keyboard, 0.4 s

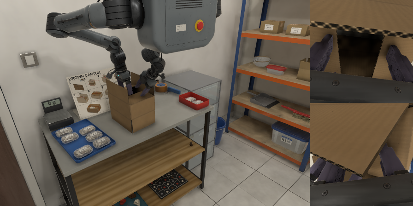R -104 488 1174, -53 80 29, 49 57 -66, 57. L -194 492 1191, 11 99 9, -59 -1 81, 94. Base. Camera 714, -2 44 90, 100 3 0

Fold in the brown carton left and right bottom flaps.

R> r2 w1 L> f10
